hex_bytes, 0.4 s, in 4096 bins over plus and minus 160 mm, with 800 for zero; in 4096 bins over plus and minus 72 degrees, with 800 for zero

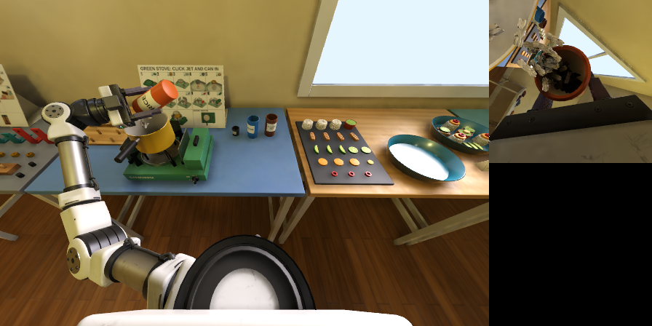R -283 263 473, 90 1 43, -31 -67 68, 58. Base. Head 0 50. Camera 567, 0 77 64, 100 0 0

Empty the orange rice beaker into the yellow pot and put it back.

7758E576D74672D75C88E800800800800800
